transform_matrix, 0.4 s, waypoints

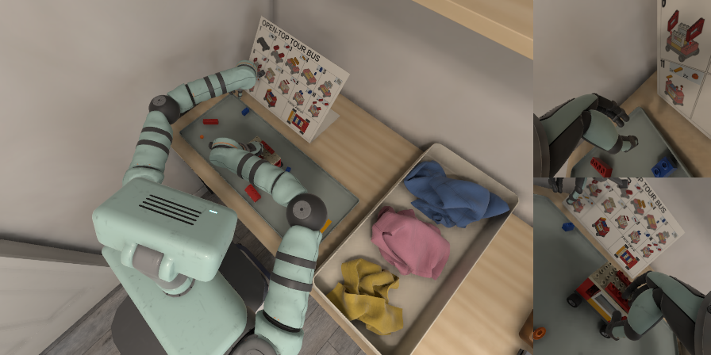R 453 203 111, 0 0 -100, 100 -2 0, 14, tips 14 20 90, 14 58 91, 5 37 62. L 610 487 83, 0 0 -100, 7 -100 0, 25, tips 13 -21 105, 20 -58 105, 5 -59 105. Base. Camera 227 -146 897, 24 31 -92, 72 -69 -4
right matrix: 0.019 1.000 0.000 0.453 1.000 -0.019 -0.005 0.203 -0.005 0.000 -1.000 0.111; gripper: 0.014; thumb: 0.014 0.020 0.090; index: 0.014 0.058 0.091; middle: 0.005 0.037 0.062
left matrix: 0.998 0.067 0.001 0.610 0.067 -0.998 0.002 0.487 0.001 -0.002 -1.000 0.083; gripper: 0.025; thumb: 0.013 -0.021 0.105; index: 0.020 -0.058 0.105; middle: 0.005 -0.059 0.105
base: 0.000 0.000 0.000

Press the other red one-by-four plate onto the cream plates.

right matrix: 0.019 1.000 0.000 0.453 1.000 -0.019 -0.005 0.203 -0.005 0.000 -1.000 0.100; thumb: 0.014 0.021 0.090; index: 0.014 0.059 0.091
left matrix: 0.998 0.067 0.001 0.610 0.067 -0.998 0.002 0.486 0.001 -0.002 -1.000 0.083; thumb: 0.013 -0.020 0.105
